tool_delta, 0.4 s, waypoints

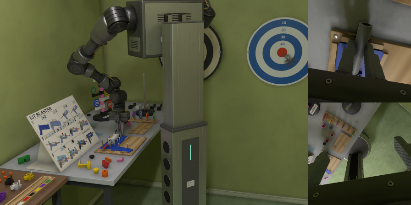R -17 76 2425, 0 100 0, 87 0 50, 110. L -213 678 1953, 0 100 0, 96 0 -27, 17. Base. Camera 716, -1 25 97, 100 3 0

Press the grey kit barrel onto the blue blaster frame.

R498498499500500500500 L499501502499499501490 B500500501
